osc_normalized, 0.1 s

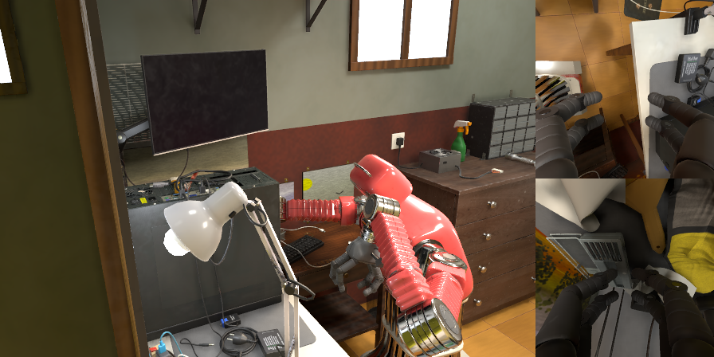R 921 -367 35, 52 -31 -79, 25 94 -21, 19, tips 19 -17 147, 18 18 147, -18 17 146, -18 -17 147. L 399 210 112, 34 0 -94, 94 0 34, 59, tips 19 38 138, 18 -38 138, -18 -38 138, -18 38 138. Camera 841 1113 758, -22 -92 -31, -97 24 -3

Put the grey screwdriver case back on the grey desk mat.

[0.000, 0.000, 0.006, 0.000, 0.000, 0.000, 0.70, 0.000, 0.000, 0.000, 0.000, 0.000, 0.000, 0.000, 0.000, 0.000, 0.000, 0.000, 0.000, 0.000, 0.000, 0.000, 0.000, 0.000, 0.000, 0.06, 0.000, 0.000, 0.000, 0.000, 0.000, 0.000, 0.000, 0.000, 0.000, 0.000, 0.000, 0.000]
